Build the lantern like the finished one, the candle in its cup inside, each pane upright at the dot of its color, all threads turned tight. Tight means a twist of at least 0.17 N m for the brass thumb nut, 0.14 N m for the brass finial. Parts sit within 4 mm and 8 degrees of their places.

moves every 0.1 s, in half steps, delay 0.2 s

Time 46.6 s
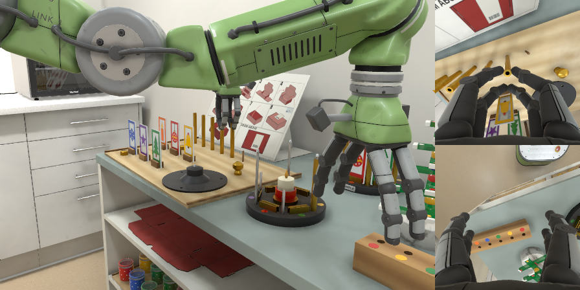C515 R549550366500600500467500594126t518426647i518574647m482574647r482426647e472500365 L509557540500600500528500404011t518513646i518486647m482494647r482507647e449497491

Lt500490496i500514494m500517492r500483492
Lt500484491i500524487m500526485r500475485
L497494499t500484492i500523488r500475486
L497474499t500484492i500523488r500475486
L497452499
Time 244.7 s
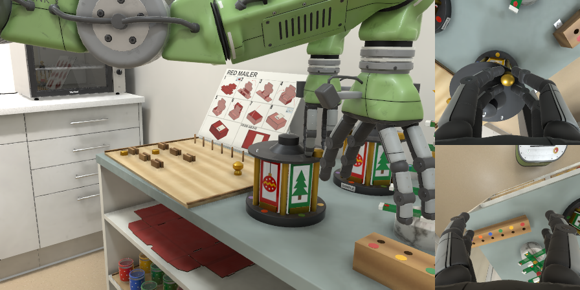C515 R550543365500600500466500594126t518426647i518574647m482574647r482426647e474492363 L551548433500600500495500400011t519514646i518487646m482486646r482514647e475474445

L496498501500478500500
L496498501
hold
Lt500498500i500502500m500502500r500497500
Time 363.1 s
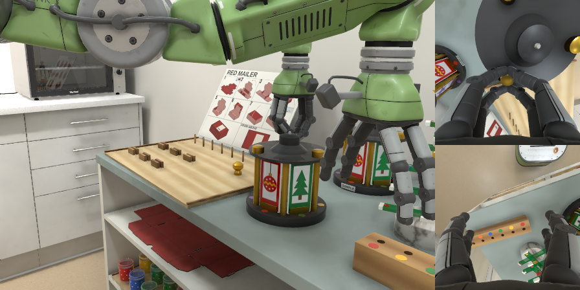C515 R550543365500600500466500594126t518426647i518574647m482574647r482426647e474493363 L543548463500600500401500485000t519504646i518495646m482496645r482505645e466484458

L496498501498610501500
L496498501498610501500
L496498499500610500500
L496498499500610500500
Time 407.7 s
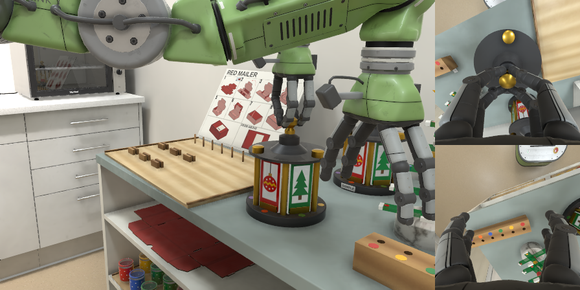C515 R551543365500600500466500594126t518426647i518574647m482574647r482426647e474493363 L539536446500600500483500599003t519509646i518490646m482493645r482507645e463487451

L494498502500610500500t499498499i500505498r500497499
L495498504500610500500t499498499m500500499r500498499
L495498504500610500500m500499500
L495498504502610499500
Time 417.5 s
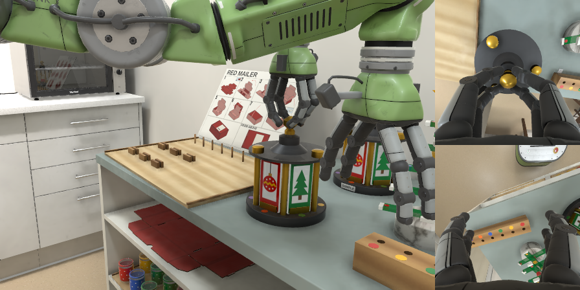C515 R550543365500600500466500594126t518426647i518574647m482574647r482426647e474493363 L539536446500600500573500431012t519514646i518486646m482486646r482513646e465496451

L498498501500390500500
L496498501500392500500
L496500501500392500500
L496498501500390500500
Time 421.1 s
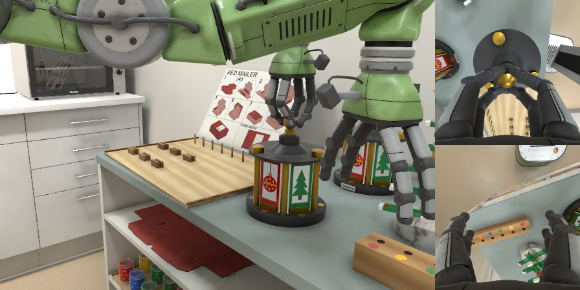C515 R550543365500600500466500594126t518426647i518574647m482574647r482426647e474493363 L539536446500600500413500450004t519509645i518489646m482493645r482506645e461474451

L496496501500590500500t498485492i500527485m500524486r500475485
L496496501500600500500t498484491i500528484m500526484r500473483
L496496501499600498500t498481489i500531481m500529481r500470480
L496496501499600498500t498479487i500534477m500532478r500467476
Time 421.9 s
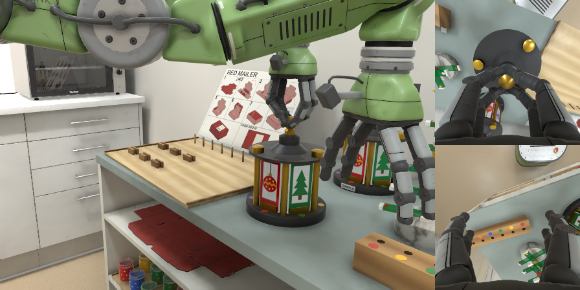C515 R550543365500600500466500594126t518426647i518574647m482574647r482426647e474493363 L539536446500600500426500567000t520503644i518491645m482494644r482505645e461480451

L494496502500600500500
L494496502500600500500
L494496502500600500500
L494496502500600500500
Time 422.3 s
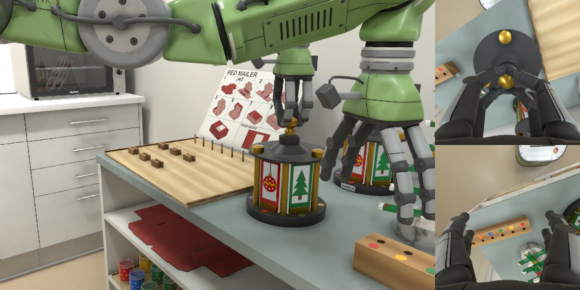C515 R551543365500600500466500594126t518426647i518574647m482574647r482426647e474493363 L539536446500600500491500600000t520503644i518492645m482494644r482505645e462483451

L494496502500600500500
L494496502500600500500
L494496502500600500500
L494494502500600500500
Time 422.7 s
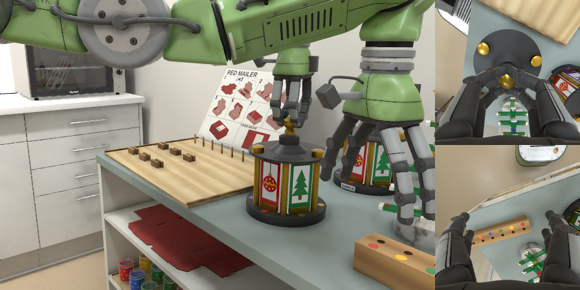C515 R551543365500600500466500594126t518426647i518574647m482574647r482426647e474493363 L539536446500600500562500578000t520503644i518492645m482495644r482505645e463487451

L494496502500576500500
L494496502500538500500
hold
hold
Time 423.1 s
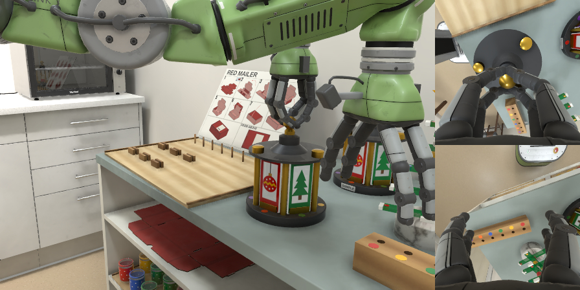C515 R551543365500600500466500594126t518426647i518574647m482574647r482426647e474493363 L539536445500600500596500528000t520503644i518492645m482495644r482506645e463490451

L495494504502518499500
L495494504502534499500
L495494504500526500500
hold
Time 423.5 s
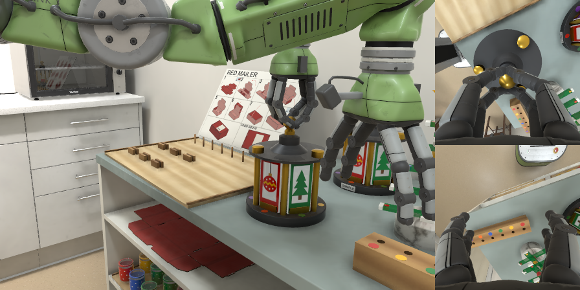C515 R551543365500600500466500594126t518426647i518574647m482574647r482426647e474493363 L539536445500600500599500517000t520503643i518492645m482495644r482506645e463490451

hold
Lt498481488m500530479
Lt499489493i500524486m500521487r500476485
Lt499505500i500504497m500500498r500497497
Lt499517503i500489501m500485502r500513501
Lt499518504i500487502m500482503r500515502
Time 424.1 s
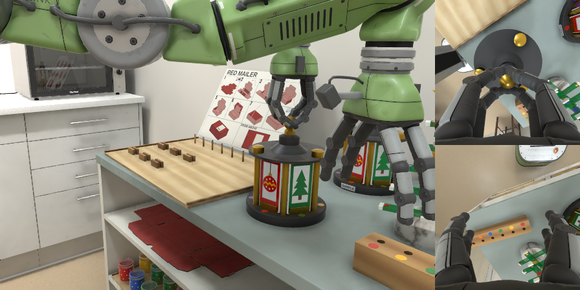C515 R551543365500600500466500594126t518426647i518574647m482574647r482426647e474493363 L539536445499600500600501509000t520503643i518492645m482496644r482506645e463490451

Lt498519504i500486503m500480504r500516502
L496500501500500500500t498508501i500492501m500489502
Lt499501500i500498500m500498500r500503500
L498496501i500501500r500498500
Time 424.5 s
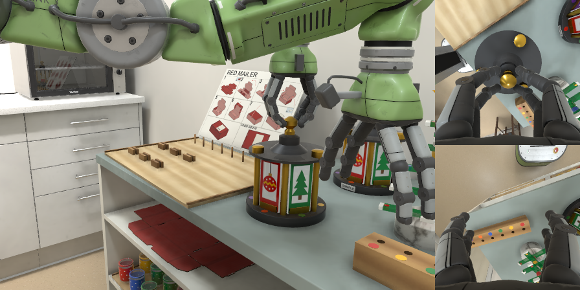C515 R550543365500600500466500594126t518426647i518574647m482574647r482426647e474493363 L539535446500600500600500509028t519522647i518479647m482478647r482521647e463490451

L498478501t500498500
L496456501m500502500
L494440506t500499500m500501500e507474502
L488436516e500462506
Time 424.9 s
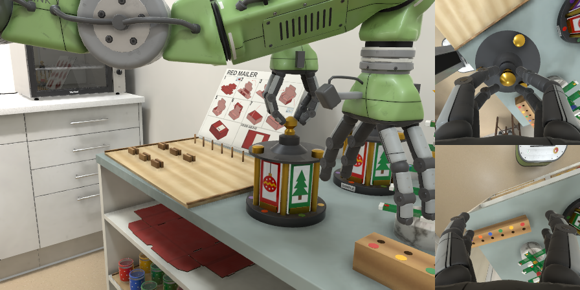C515 R551543365500600500466500594126t518426647i518574647m482574647r482426647e474493363 L539534446500600500600500509027t518522647i518479647m482478647r482522647e464489451

Re503500501 L477456541500494500500
L463482562500488500500
L453502577500480500500
L450504589500476500500
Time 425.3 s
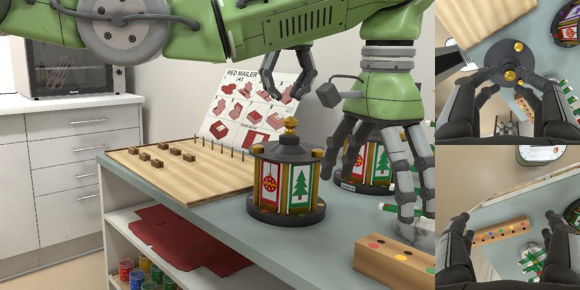C515 R550543365500600500466500594126t518426647i518574647m482574647r482426647e474492363 L536522451500600500599500512026t518521647i518479647m482479647r482521647e463482453

L447510592501474502500
L446510590501474502500
L449508585500474500500
L455506579500478500500
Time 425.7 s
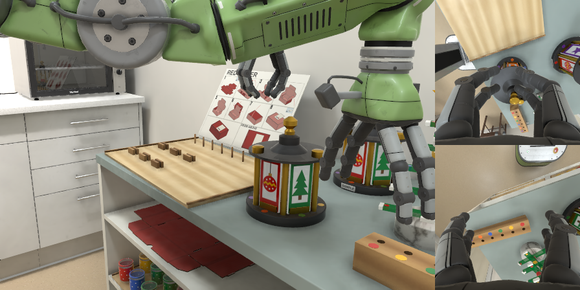C515 R550543365500600500466500594126t518426647i518574647m482574647r482426647e474493363 L525524470500600500595500530026t518521647i518479647m482479647r482521647e453485460

L464504561501486502500
L475504541
L486502521
hold
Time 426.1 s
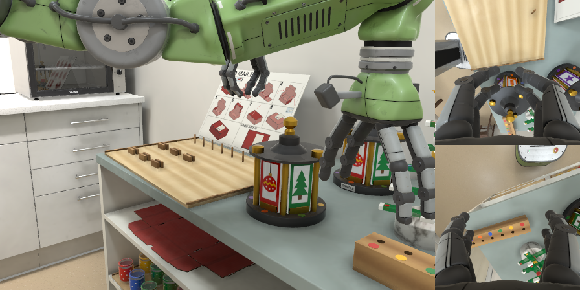C515 R550543365500600500466500594126t518426647i518574647m482574647r482426647e474493363 L516525486500600499591500542026t518521647i518479647m482479647r482521647e446487465

hold
hold
hold
hold
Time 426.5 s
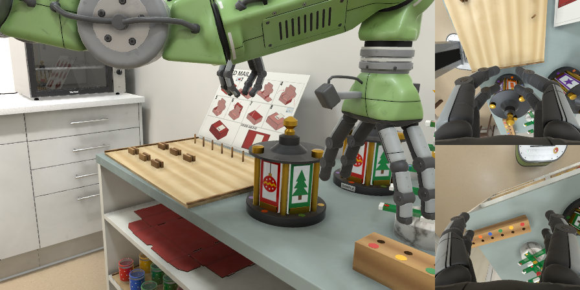C515 R550543365500600500466500594126t518426647i518574647m482574647r482426647e474493363 L516525487500600500591500542026t518521647i518479647m482479647r482521647e445487466

hold
hold
hold
hold
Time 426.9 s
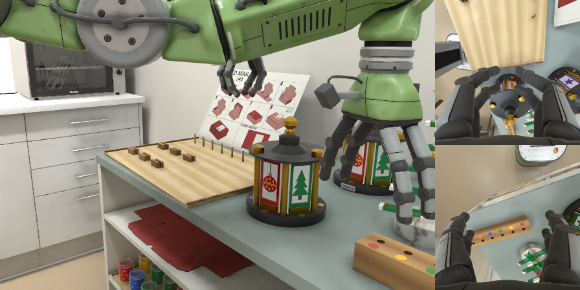C515 R550543365500600500466500594126t518426647i518574647m482574647r482426647e474493363 L515525487500600500591500542026t518521647i518479647m482479647r482521647e445487466

hold
hold
hold
hold
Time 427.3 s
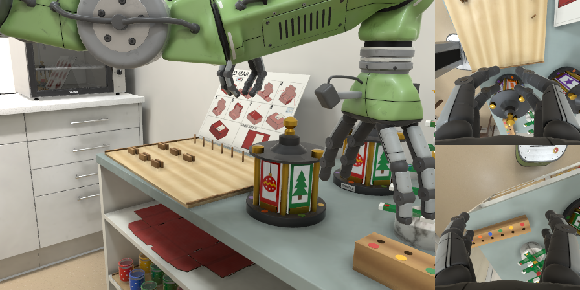C515 R550543365500600500466500594126t518426647i518574647m482574647r482426647e474493363 L516525487500600500591500542026t518521647i518479647m482479647r482521647e445487466

done
